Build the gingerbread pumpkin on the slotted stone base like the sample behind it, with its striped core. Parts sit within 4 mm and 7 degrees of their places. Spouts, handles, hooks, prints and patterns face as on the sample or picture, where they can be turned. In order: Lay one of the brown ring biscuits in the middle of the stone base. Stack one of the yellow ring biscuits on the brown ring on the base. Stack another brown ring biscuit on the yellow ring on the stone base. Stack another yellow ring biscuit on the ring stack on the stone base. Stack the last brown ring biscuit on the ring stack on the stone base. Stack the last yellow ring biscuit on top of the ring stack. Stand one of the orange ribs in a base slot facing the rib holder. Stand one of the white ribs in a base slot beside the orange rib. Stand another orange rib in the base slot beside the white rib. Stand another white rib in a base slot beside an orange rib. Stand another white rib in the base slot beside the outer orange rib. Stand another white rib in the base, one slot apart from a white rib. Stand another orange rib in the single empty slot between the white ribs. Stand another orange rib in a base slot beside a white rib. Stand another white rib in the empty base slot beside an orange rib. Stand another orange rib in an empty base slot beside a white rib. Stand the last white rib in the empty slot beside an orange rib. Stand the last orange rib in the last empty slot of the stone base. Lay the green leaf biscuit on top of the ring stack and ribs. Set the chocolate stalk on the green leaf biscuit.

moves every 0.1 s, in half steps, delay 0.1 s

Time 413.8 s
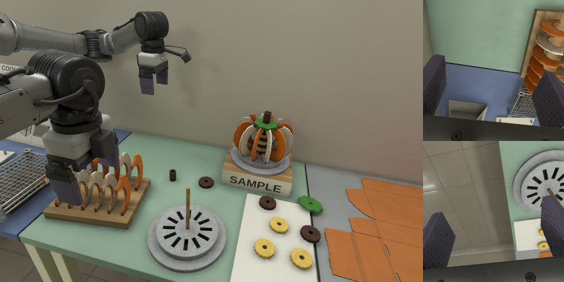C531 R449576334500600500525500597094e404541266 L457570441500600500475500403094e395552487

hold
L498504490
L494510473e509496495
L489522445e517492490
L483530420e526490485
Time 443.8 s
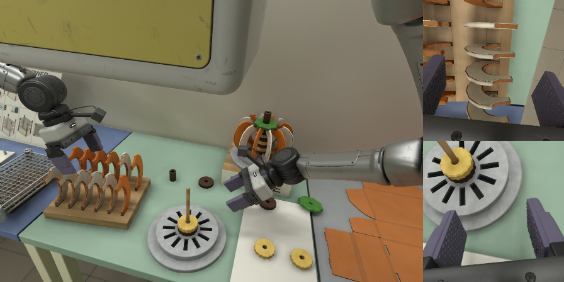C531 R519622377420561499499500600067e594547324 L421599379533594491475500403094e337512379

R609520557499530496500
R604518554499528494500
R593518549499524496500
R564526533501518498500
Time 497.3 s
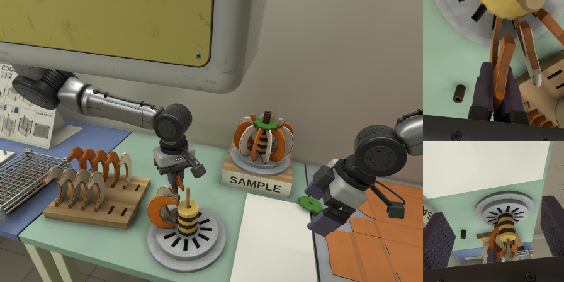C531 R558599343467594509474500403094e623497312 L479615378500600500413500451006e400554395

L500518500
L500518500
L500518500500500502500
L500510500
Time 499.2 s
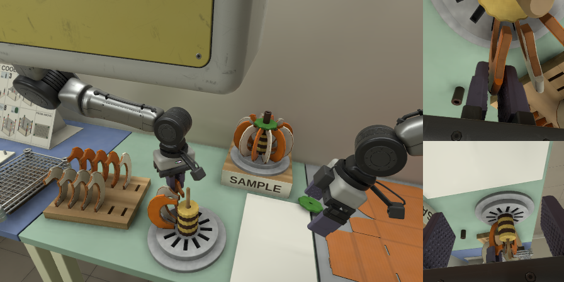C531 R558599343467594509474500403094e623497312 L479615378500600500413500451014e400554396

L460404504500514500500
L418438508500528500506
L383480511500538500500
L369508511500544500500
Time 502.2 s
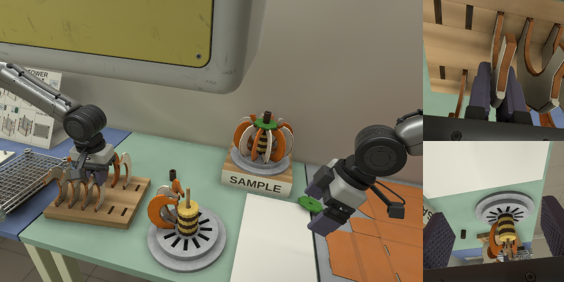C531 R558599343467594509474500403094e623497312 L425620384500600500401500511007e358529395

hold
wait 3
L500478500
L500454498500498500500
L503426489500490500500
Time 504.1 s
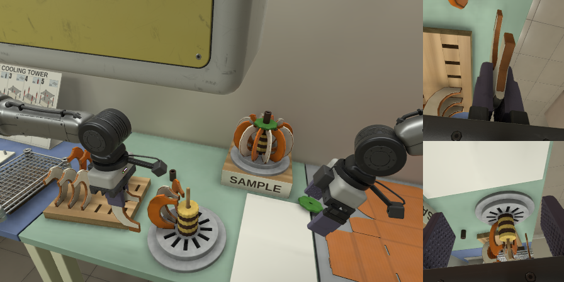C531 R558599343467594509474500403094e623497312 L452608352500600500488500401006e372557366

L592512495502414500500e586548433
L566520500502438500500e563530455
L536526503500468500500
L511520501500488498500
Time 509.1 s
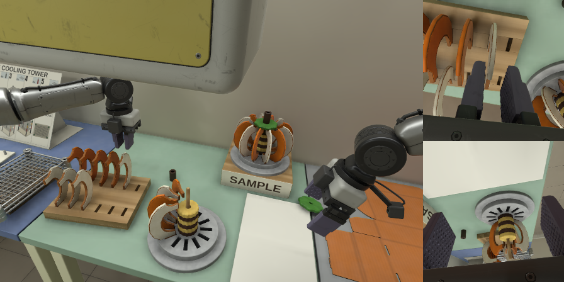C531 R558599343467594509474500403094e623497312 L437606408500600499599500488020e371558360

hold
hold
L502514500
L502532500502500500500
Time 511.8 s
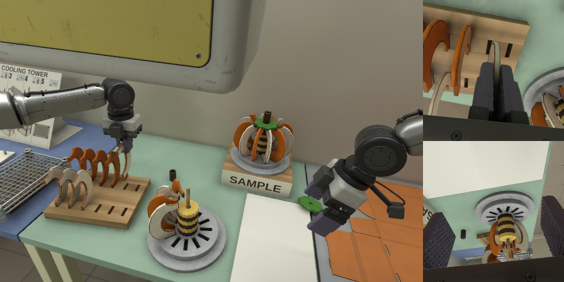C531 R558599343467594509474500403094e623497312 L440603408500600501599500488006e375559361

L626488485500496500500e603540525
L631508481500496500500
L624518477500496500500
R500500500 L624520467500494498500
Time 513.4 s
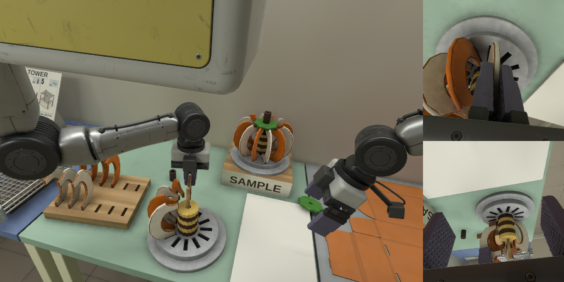C531 R558599343467594509474500403094e623497312 L489614381500600501600500499006e413571351

L499512502
L500518500
L500518500
L500520500
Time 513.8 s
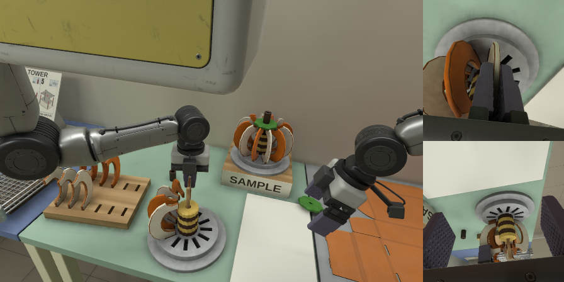C531 R558599343467594509474500403094e623497312 L489617381500600501600500499006e413571351

L498518500
hold
L500504500
hold
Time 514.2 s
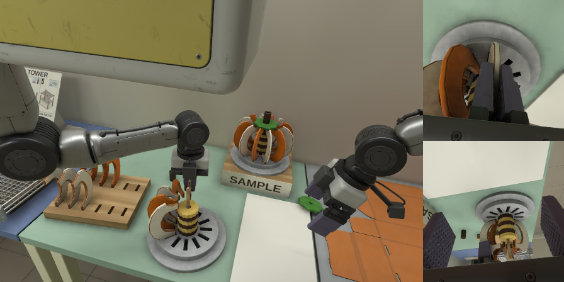C531 R558599343467594509474500403094e623497312 L489619381500600501600500499006e413571351

hold
L500498500500500500510
L500498500500500500508
hold
hold
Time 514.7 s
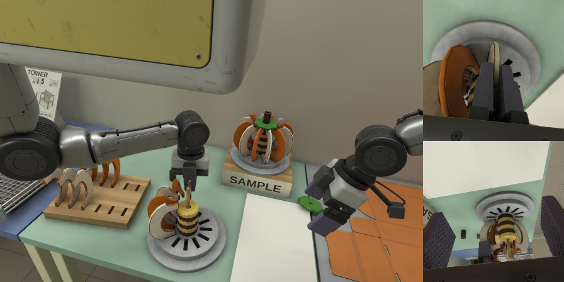C531 R558599343467594509474500403094e623497312 L489619381500600501600500499008e413571351

hold
hold
hold
hold
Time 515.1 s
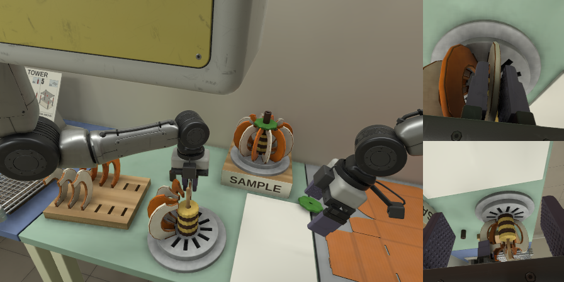C531 R558599343467594509474500403094e623497312 L489619381500600500600500499014e413571351

hold
hold
hold
hold
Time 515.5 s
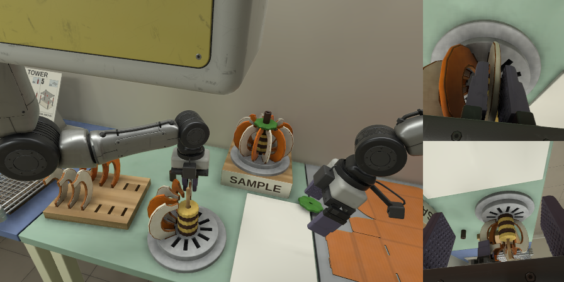C531 R558599343467594509474500403094e623497312 L489619381500600500600500499014e413571351

L500482500
L500458500
L500426500
L492406502
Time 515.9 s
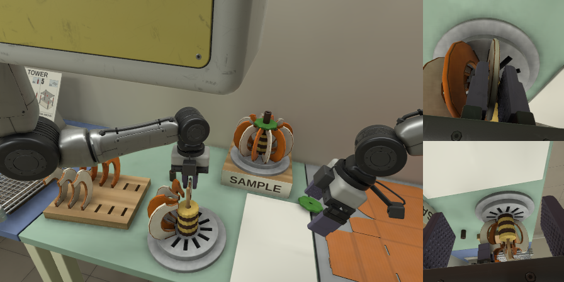C531 R558599343467594509474500403094e623497312 L489615381500600501600500499014e413571351

L460418504e469498510
L421448506500502500506
L388480506498504500500
L377500504498506500500
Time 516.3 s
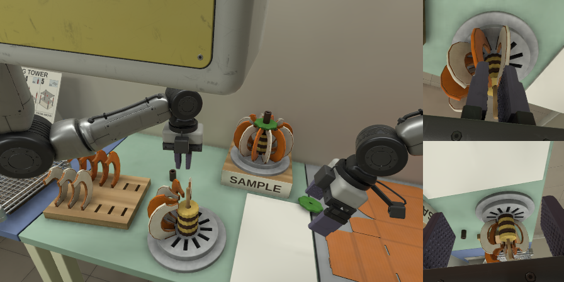C531 R558599343467594509474500403094e623497312 L482600382500600501600500499014e407571352

L375510505500506502500
L376510507500506502500
L376508507500506500500e376448492
L376508507500506500500e377438494
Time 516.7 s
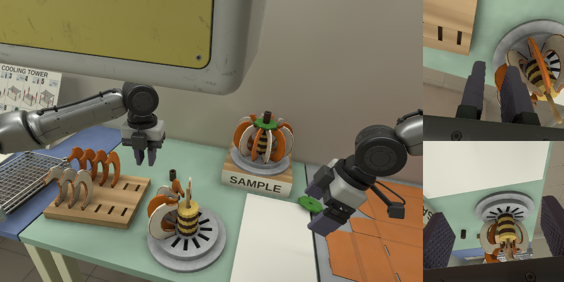C531 R558599343467594509474500403094e623497312 L457601382500600500600500495020e383565349

L376508507500506500500e381428493
L378508506e388420491
L382508507498504500500
L392510507500506500500
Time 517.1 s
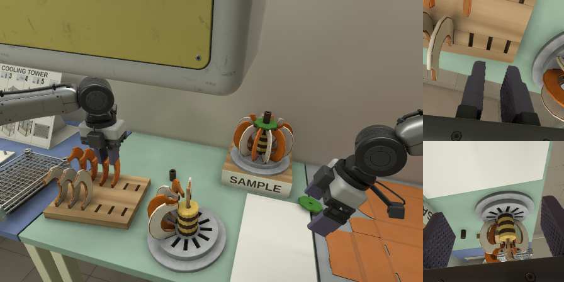C531 R558599343467594509474500403094e623497312 L429602384500600500600500491020e353546347

L427518504
L463526501
L492522500
L498508500
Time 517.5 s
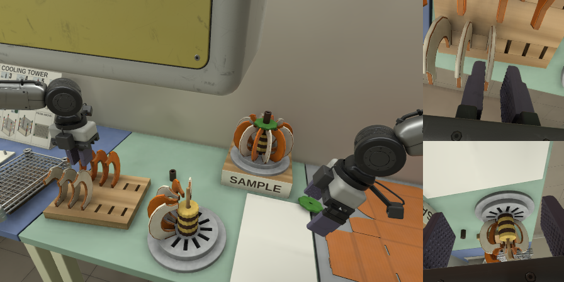C531 R558599343467594509474500403094e623497312 L416605385501600500599499488020e346539347

L500500500
hold
L502504500
L500516500
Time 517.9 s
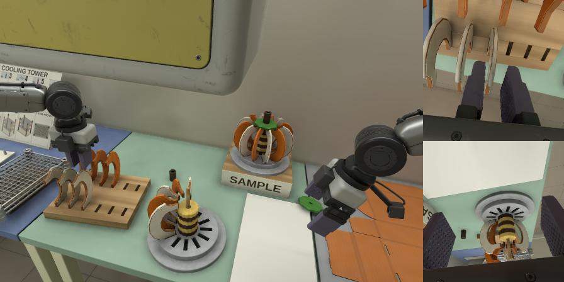C531 R558599343467594509474500403094e623497312 L415607385500600500599500488020e346539346

L500530500
L500544498499500502500
L500552498
L500550500500502500500
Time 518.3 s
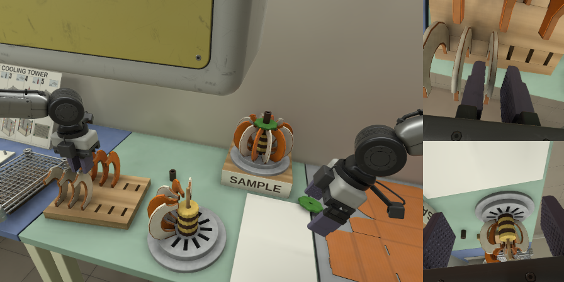C531 R558599343467594509474500403094e623497312 L415612385500600500599500488020e348541346

L500540500
L498522500500500500500
hold
hold
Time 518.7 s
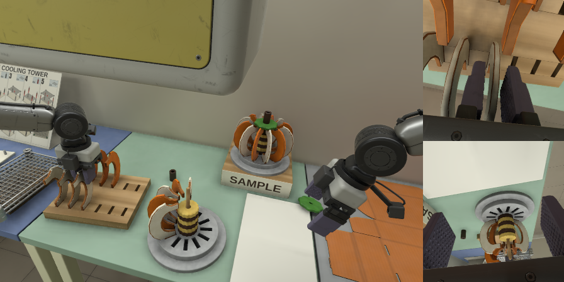C531 R558599343467594509474500403094e623497312 L415620385500600500599500487020e351544345

L500498500500500500480
hold
hold
hold
hold
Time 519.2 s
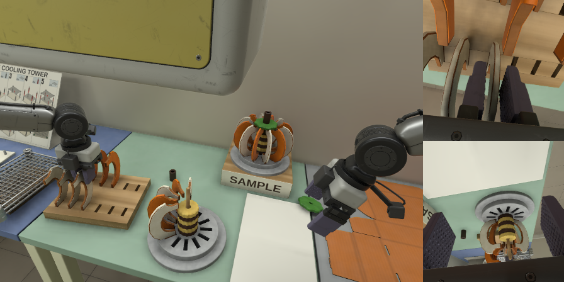C531 R558599343467594509474500403094e623497312 L415620385500600500599500488010e351544345

hold
hold
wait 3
L500478500
L502452500500502500500
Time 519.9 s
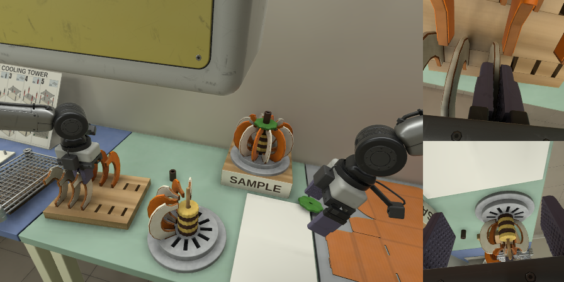C531 R558599343467594509474500403094e623497312 L415620385500600500599500488006e351544345

L509420496500512500500
L523404486500528500500
L550418471500558500500
L574444457500584500500
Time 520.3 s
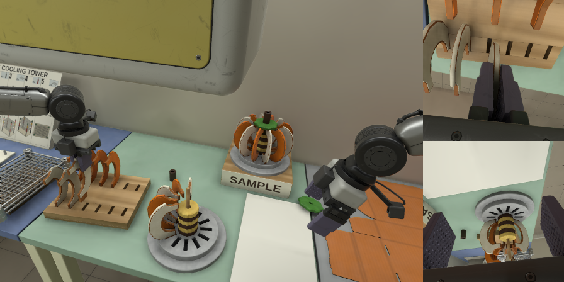C531 R558599343467594509474500403094e623497312 L417606384500600500598500479006e347540347

L586460449500600500500
L588464449498602500500
L586464449498602500500
L586464449498602500500
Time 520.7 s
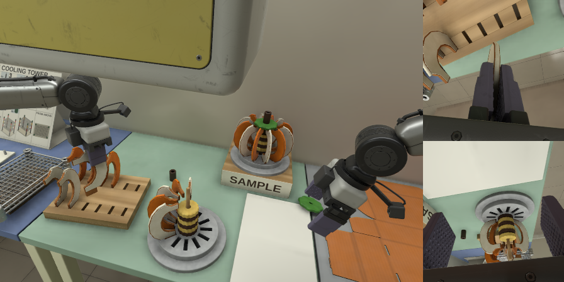C531 R558599343467594509474500403094e623497312 L433596374499600500565501424006e354546355

L586462447500602500500
L586462447500602500500
L588462449500602500500
L586464449498602500500
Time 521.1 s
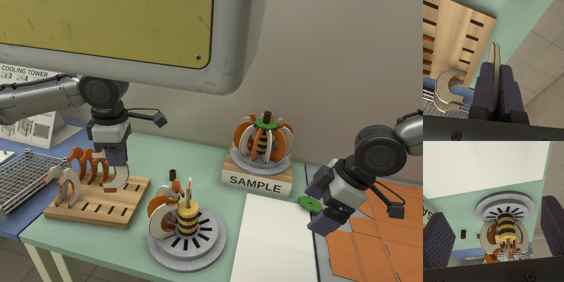C531 R558599343467594509474500403094e623497312 L451588363499600501499501400006e371557364

L588462449498602500500e627526569
L586464449498602499500e641502602
L587466451498602500500e659482616
L585474452500600500500e672460617
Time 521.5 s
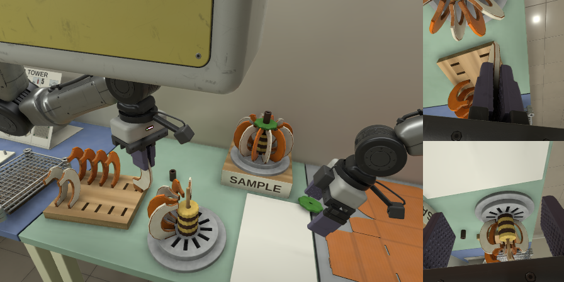C531 R558599343467594509474500403094e623497312 L469580353500600501432500426006e397562380

L584502448498596500500e669438606
L575540454498590500500e640440574
L552584470498562500500e573470527
L526616481496532501500
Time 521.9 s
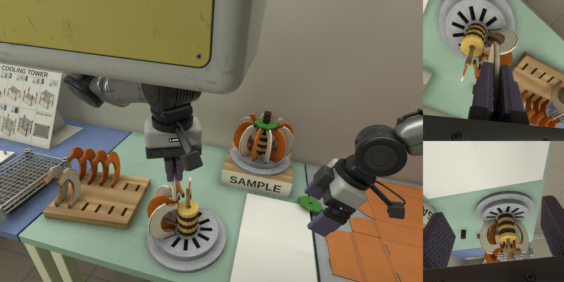C531 R558599343467594509474500403094e623497312 L485581343500600502401500486006e430552400

L508628492
L504624499498502499500
L500598500
L498566500
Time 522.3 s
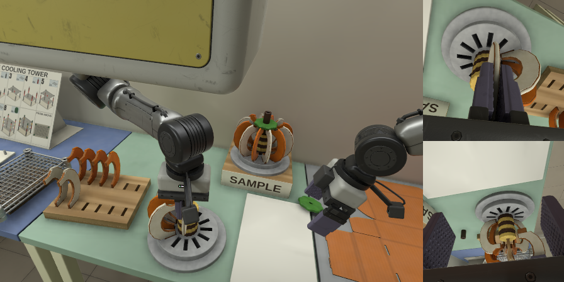C531 R558599343467594509474500403094e623497312 L489605341499600501400499502006e431553397

L500534498
hold
hold
hold
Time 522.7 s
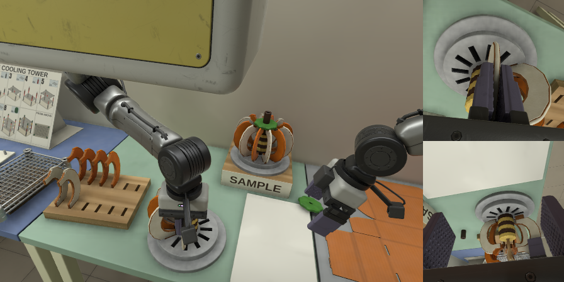C531 R558599343467594509474500403094e623497312 L489614341500600500400500501006e429555395

L500506500500498500500
L500514500
L500518500
L500518500
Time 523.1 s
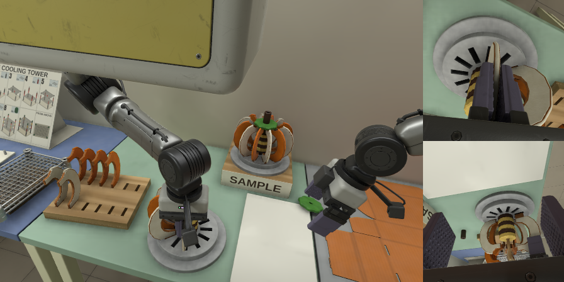C531 R558599343467594509474500403094e623497312 L489616341500600500400500500006e429556394

L500518500
L498518500500500500500
hold
hold
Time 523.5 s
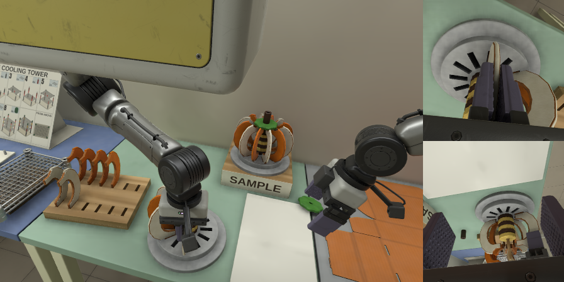C531 R558599343467594509474500403094e623497312 L489619341500600500400500501006e429556394

L500500500
hold
L500500500500500500510
L500500500500500500508
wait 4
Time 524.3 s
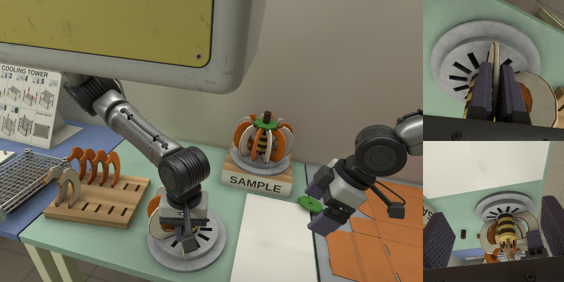C531 R558599343467594509474500403094e623497312 L489619341500600500400500501013e429556394

hold
hold
hold
hold
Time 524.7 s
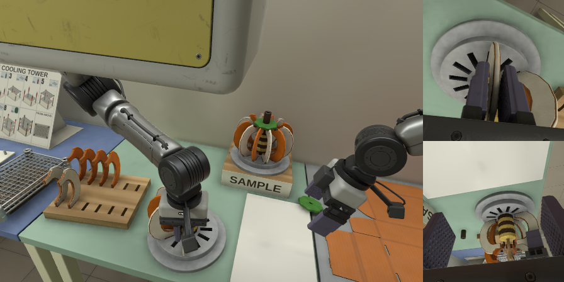C531 R558599343467594509474500403094e623497312 L489619341500600500400500501014e429556393

hold
hold
L500480500
L500454500
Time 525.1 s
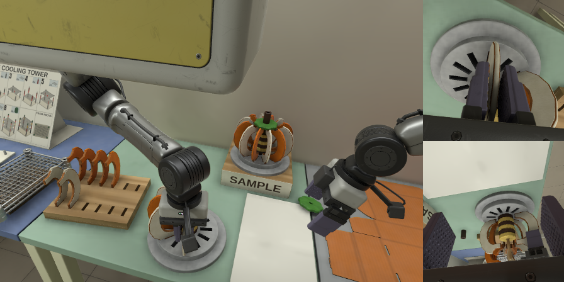C531 R558599343467594509474500403094e623497312 L489619341500600500400500501014e429556394

L499420502
L494404508
L470420535
L441454567500502500506
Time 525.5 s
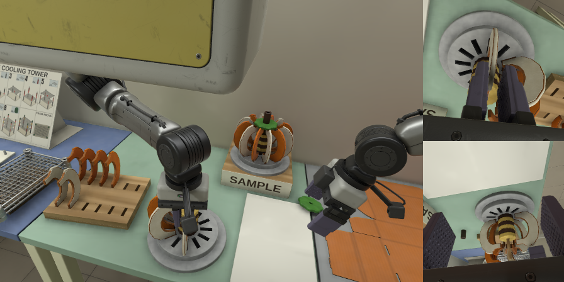C531 R558599343467594509474500403094e623497312 L489605341501600500400501501014e429554397

L420484590500504502500
L414500594500506502500
L414506594
L412508594500504500500
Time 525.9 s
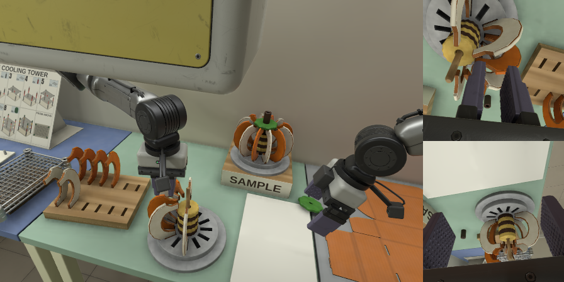C531 R558599343467594509474500403094e623497312 L473600359500600501400500504020e407541412

L413508596500504500500
L415506596500506500500
L415506596500506500500
L415508596
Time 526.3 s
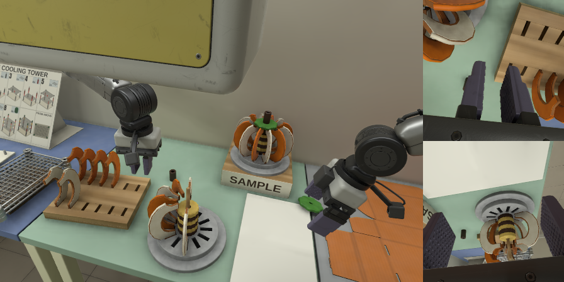C531 R558599343467594509474500403094e623497312 L457601376500600500400500506020e390530416

L414508594498504500500
L414506594498506500500
L418506593
L425508585500504502500
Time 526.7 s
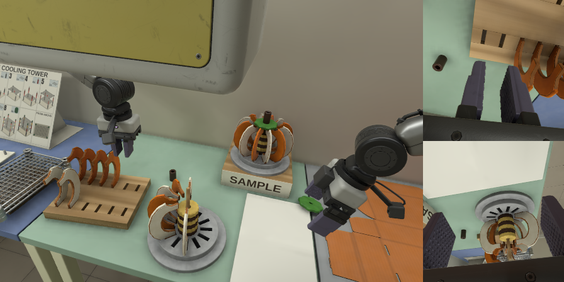C531 R558599343467594509474500403094e623497312 L440602396500600499400500510020e371515416

L448518556
L474526529
L492520508
L499508502
